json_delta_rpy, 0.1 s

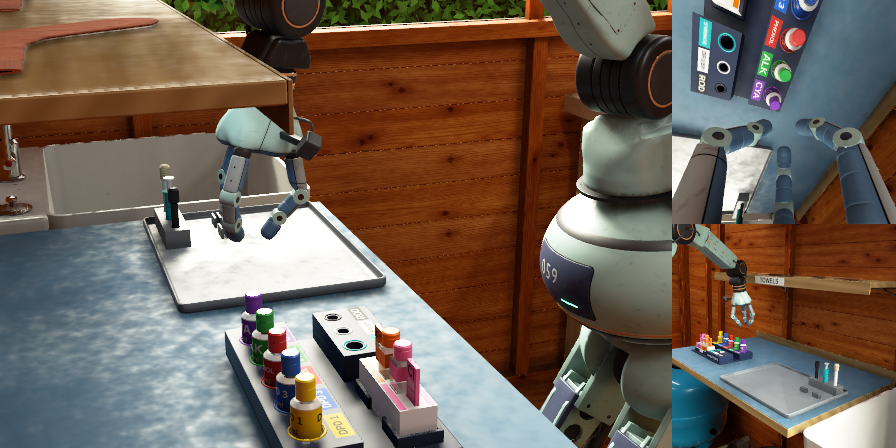R 584 177 178, 18 -1 -98, 97 -15 18, 32, tips 0 -24 146, 21 11 146, -21 12 147. Base. Camera 778 1164 512, -27 -91 -32, -96 29 -1

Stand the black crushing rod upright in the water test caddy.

{"arm": {"position": {"x": 1.8, "y": -26.9, "z": 0.7}, "rotation": {"roll": -0.1, "pitch": -0.1, "yaw": 0.8}, "grip": 0.23}}
